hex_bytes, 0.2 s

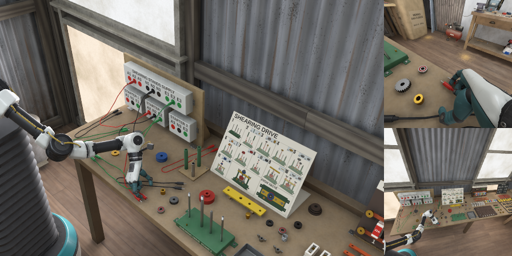R -200 1254 1248, 47 87 -16, -48 10 -87, 41, tips 15 8 117, 15 86 118, 7 44 74, -10 41 66, -22 39 59. Base. Camera 1271, 0 59 81, 100 0 0

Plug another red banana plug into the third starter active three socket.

80680285480A7F9809A1E7FE84180080C7AF7FC8008007F2800800800800800800800800800
